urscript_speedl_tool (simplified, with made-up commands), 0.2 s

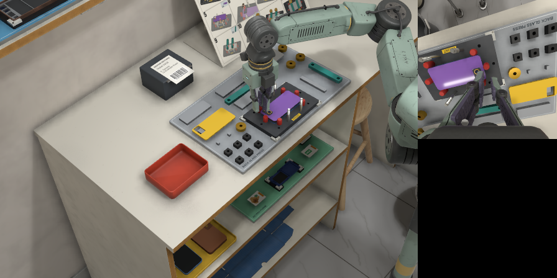R 86 1161 1205, 0 100 0, -86 0 -50, 13. Base. Camera 2080, -4 73 68, 100 5 0

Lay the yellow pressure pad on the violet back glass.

speedl(in_tool([-0.051, 0.158, -0.004, 0.00, 0.00, 1.64]), a=5)
rq_move(142)
set_base([0.000, 0.000, 0.00])
